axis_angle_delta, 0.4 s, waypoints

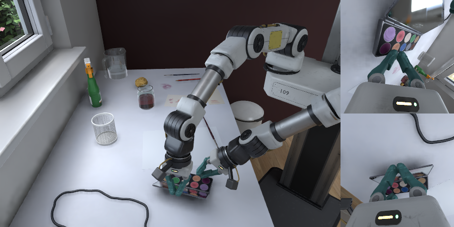R 653 -164 65, 21 11 -97, 44 -90 -1, 0. L 530 -172 32, 42 -57 -71, 42 -57 71, 0. Camera 983 167 635, -57 -60 -56, -71 71 -3

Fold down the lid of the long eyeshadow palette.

right position: 0.8 0.4 -3.2; rotation: -0.08 -0.99 -0.10 0.6
left position: 0.0 -0.1 -0.8; rotation: -0.13 -0.99 0.03 0.1
